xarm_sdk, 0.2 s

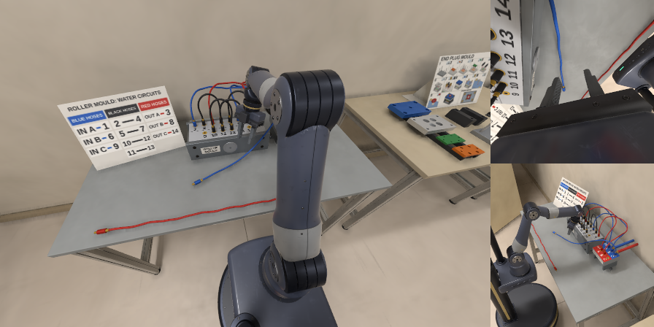R 517 38 970, -21 24 -95, -78 -63 1, 46. Base. Head -11 50. Camera 16 138 1425, 62 -13 -77, -20 -98 0
arm.set_servo_cartesian([516.5, 38.0, 970.3, 179.4, 18.4, -51.0])
arm.set_gripper_position(356)
base.move(0.0, 0.0, 0.0)
head.move(-11.4, 50.5)

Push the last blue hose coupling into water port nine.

arm.set_servo_cartesian([504.2, 86.6, 954.7, 179.6, 26.4, -57.0])
